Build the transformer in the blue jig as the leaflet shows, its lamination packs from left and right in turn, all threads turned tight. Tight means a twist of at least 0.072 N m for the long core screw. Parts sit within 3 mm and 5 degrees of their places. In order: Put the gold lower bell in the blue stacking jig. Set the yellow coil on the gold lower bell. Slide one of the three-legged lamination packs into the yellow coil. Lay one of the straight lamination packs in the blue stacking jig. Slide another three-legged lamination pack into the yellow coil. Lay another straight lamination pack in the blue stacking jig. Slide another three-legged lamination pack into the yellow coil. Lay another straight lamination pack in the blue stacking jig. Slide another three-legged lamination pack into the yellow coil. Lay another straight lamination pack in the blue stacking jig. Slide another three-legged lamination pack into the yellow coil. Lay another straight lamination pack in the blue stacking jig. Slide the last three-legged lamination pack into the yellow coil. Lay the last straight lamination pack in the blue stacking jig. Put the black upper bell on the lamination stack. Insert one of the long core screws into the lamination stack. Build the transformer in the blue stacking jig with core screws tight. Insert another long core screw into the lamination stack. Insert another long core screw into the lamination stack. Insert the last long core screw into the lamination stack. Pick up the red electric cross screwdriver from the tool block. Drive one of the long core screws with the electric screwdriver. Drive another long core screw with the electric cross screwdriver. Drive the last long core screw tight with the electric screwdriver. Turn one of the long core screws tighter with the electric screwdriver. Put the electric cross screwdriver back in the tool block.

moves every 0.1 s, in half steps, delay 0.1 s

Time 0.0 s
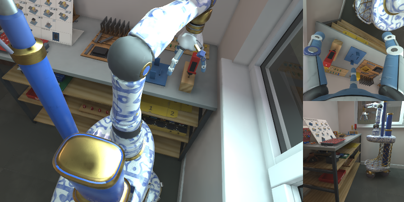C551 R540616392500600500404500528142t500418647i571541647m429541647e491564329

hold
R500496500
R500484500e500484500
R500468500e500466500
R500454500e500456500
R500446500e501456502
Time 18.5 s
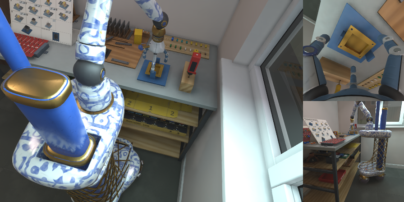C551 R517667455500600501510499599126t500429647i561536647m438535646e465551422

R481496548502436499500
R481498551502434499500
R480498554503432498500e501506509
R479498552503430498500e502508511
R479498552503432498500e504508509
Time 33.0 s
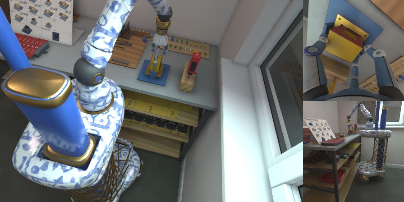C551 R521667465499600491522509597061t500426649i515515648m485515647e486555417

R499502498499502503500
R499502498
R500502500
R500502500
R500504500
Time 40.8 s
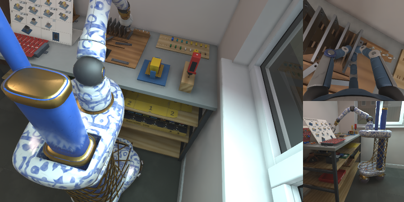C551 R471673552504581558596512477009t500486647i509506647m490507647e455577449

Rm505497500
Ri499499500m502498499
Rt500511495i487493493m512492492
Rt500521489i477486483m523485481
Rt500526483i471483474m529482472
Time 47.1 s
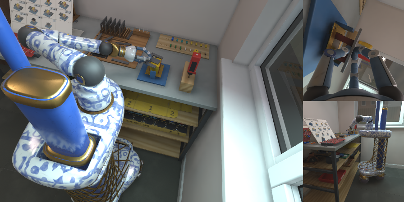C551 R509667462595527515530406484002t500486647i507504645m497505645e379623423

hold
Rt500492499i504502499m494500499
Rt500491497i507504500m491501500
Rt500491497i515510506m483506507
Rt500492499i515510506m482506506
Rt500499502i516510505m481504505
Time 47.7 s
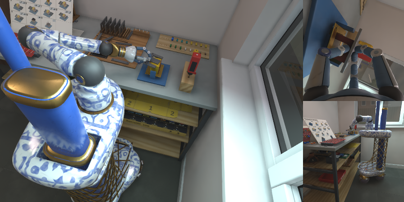C551 R510667463595528515530406484023t500477644i517510648m486510648e380622423

Rt500502503i517510504m480504504
Ri517510502m481505502
Rt500502501i517510501m482508502
Ri517510499m484512500
Rt500501500i517510498m485514499
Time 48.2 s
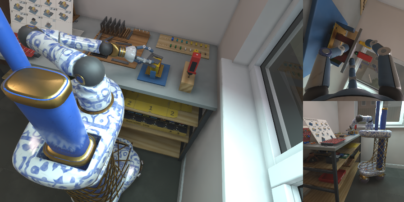C551 R510667462595528515531406484061t500478647i542524652m459518653e380622423

Ri517510497m484513498
Ri517510496m484512496
R498500501i514508496m486509496
R486500507i510505497m488507495
R471498514501500502500i505503498
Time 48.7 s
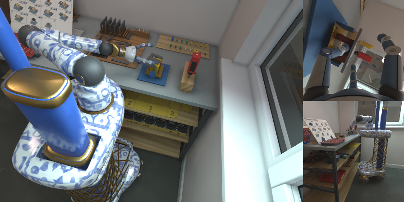C551 R509667463595528515531406484098t500479647i566538648m436537649e379622423

R472496516500502507500i502501499
R482494512501504516500m499501499e513424513
R494490509503510529500
R501486504503512541500
R504486502501514549500
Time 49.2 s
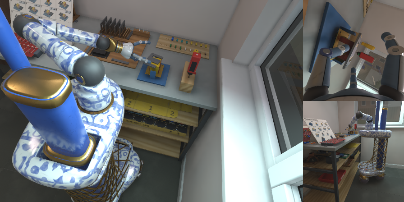C551 R504666466590542511544412481104t500479647i569540647m431540647e386598426

R504484502502516554500
R505484504503518555500
R507486503503516555500
R508488502503516555500
R512490499503516555500
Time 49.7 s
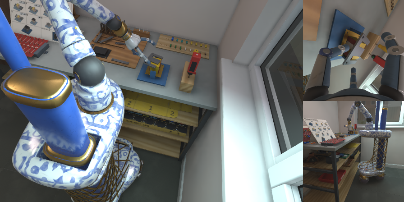C551 R504664466561579501576442471104t500479647i569540647m431540646e422558426

R512490497504518557500
R512492497504518557500
R511494498503516555500
R509496499504514550500
R507498500503510541500
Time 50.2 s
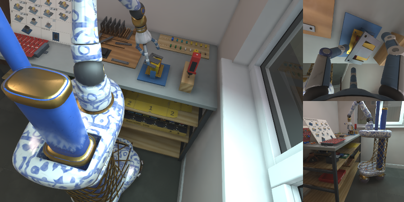C551 R506663465522597498588479458104t500479647i569540647m431540646e449549422

R506500498503508529500
R502502499501504516500
hold
hold
hold
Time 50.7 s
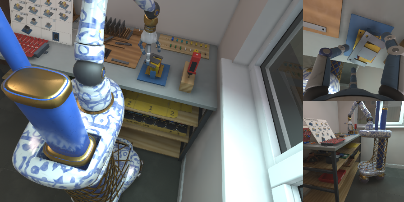C551 R506662465500600500588500453104t500479647i569540647m431540646e460549422

hold
R501510497500498500500
R501520497500496500500
R502524496
R502520496500498500500
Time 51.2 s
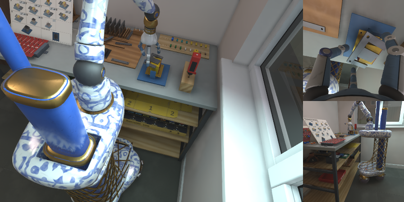C551 R507666465500600499589500454104t500479647i569540647m431540646e460551423

R503510498
hold
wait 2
Rt500507500i494496501m507496501
Ri490494503m511494503
Ri490494503m511494503
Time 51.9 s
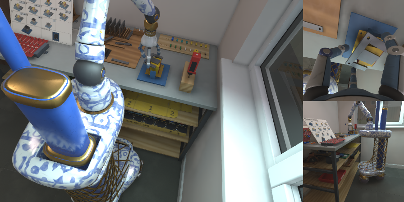C551 R507667464500600500589500455097t500483647i566538647m435538647e461551424

Ri488494503m510494502
Ri485494503m513494502
hold
Rm513497502
Ri487497502m513499502
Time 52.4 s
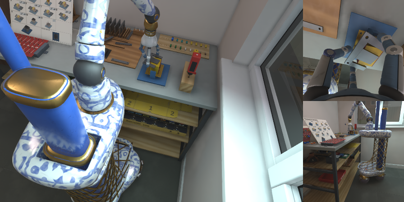C551 R507667464500600500589500455087t500486647i563533649m438532648e461551424

hold
hold
R496490501500498500500
R488482501500496500500
R471482500500488500500
R454490499500480500500
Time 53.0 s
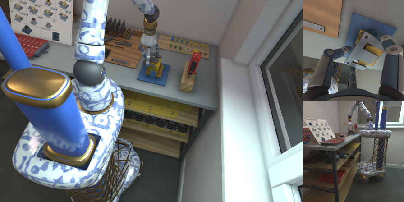C551 R505665465500600500590500457087t500486647i563533649m438533648e459549422

R443498501499476498500
R449506503499478498500
R467524500497486499500
R483544499498494501500
R496554501
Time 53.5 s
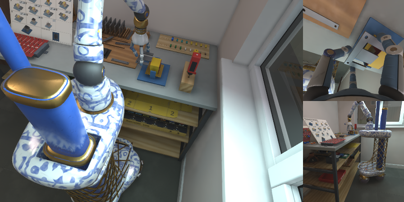C551 R494668465501600499596499472087t500486647i563533649m438533648e456549422

R500554500
R502544499
R499532498
R499516498
hold
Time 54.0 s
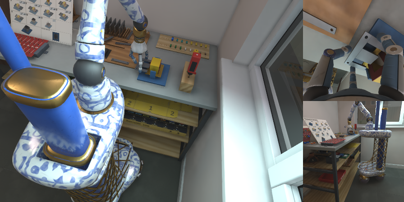C551 R494680465500600499596500472087t500486647i563533649m438533648e459554428

hold
hold
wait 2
R501496502
hold
hold
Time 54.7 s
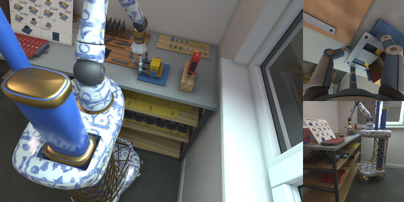C551 R494680465500600499596500472087t500486647i563533649m438533648e459554428

hold
R503498498502500499500
R508498497503500501500
R511498495503500501500
R514498496
R516498495
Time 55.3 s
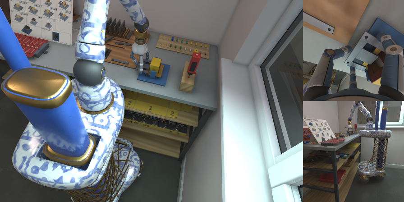C551 R496680464500600501596501472087t500486647i563533649m438533648e461554428

R517498496
R513498498
R510498501
R509498499
R511498498500498500500
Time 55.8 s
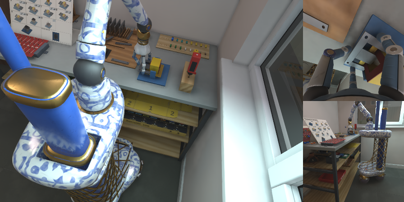C551 R499680464500600500596501472087t500486647i563533649m438533648e463554428

R514498493500496500500
R518498491502494499500
R522498490502494499500
R521498491500494500500
R514498496
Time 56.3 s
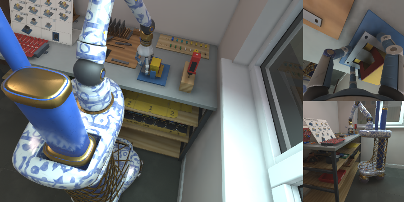C551 R504680462499600501597501477087t500486647i563533649m438533648e466554427

hold
hold
R499498498
Ri502501501m498501501
Ri499500502m500500502
Ri497498503m502499503
